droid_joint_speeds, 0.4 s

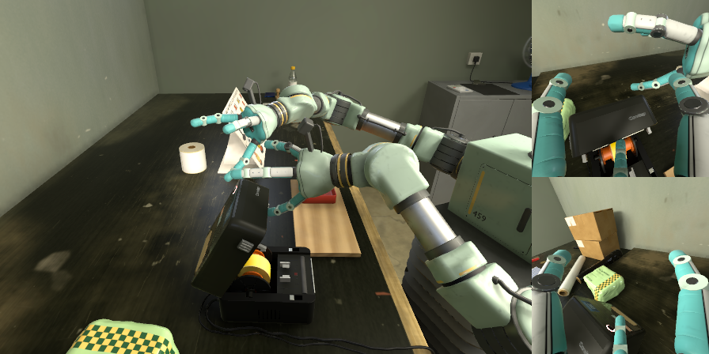R joints 110 50 -89 93 -132 41 -17, 714 -234 1190, 92 34 -17, 16 -76 -63, 142, tips 0 -83 146, 71 41 147, -71 41 147. L joints 88 9 -56 89 -153 70 -46, 651 -129 1150, 70 -66 -28, -49 -73 48, 142, tips 0 82 147, 71 -41 147, -71 -41 147. Torso joints 237. Base. Camera 824 402 1456, -28 -83 -48, -94 33 -1

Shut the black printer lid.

[-0.01, -0.01, 0.00, -0.01, 0.00, -0.01, 0.00, 0.00, 0.000, 0.000, 0.000, 0.000, 0.000, 0.000, 0.000, 0.000, 0.000, 0.00, 0.00, 0.00, 0.00, 0.01, -0.01, -0.01, 0.00, 0.000, 0.000, 0.000, 0.000, 0.000, 0.000, 0.000, -0.003, -0.001, 0.000, 0.000, 0.000, 0.000]
